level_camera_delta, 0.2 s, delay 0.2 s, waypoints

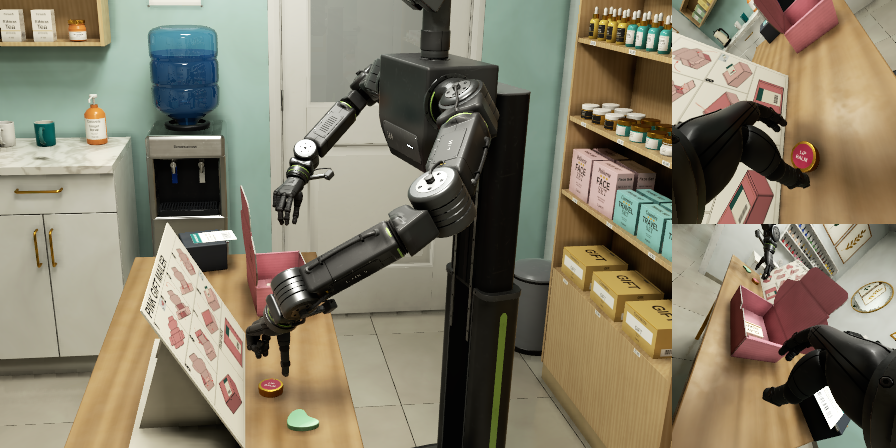R -117 645 1924, -9 96 -24, -37 -26 -89, 49, tips 13 8 105, 20 70 105, 6 70 105, -8 33 56, -18 33 50. L -111 704 1272, 0 100 0, 58 0 -81, 71, tips 13 3 105, 20 -81 105, 5 -81 105, -8 -34 55, -18 -33 50. Base. Camera 768, 0 32 95, 100 -1 0

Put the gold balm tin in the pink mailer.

R499500500500500500499t500500500i500500500m500500500r500500500l500500500 L502525496500500500490t500495500i500505500m500505500r500500500l500500499 B500500500
